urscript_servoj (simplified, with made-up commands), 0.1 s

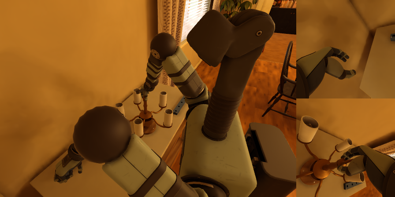R joints 149 -6 -37 132 -6 9 30, 397 -423 1049, -1 1 -100, 60 -80 -1, 20, tips 13 23 104, 21 55 105, 6 56 105, -9 36 47. L joints 143 0 41 108 63 -15 44, 504 140 1090, 0 1 -100, -71 -70 -1, 38, tips 13 -14 104, 20 -64 105, 5 -65 105, -8 -34 55. Torso joints 791. Base. Camera 150 337 1642, 23 -77 -60, -96 -27 -2
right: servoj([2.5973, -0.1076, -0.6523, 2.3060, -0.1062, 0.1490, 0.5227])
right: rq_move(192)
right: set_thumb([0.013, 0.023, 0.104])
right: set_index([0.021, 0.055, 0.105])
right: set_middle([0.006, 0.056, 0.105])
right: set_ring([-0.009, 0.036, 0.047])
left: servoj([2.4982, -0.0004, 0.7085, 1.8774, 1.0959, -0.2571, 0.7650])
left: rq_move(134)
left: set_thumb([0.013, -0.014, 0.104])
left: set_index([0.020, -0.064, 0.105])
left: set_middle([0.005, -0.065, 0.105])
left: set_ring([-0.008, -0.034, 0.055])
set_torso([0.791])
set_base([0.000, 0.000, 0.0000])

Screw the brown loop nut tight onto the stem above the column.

right: servoj([2.5399, -0.1937, -0.5222, 2.2052, 0.1329, -0.1615, 1.0770])
right: rq_move(239)
right: set_thumb([0.015, 0.037, 0.100])
right: set_index([0.019, 0.048, 0.103])
right: set_middle([0.005, 0.047, 0.102])
right: set_ring([-0.009, 0.035, 0.047])
left: servoj([2.5006, 0.0012, 0.7096, 1.8804, 1.0963, -0.2571, 0.7660])
left: set_thumb([0.012, -0.014, 0.104])
left: set_middle([0.005, -0.064, 0.105])
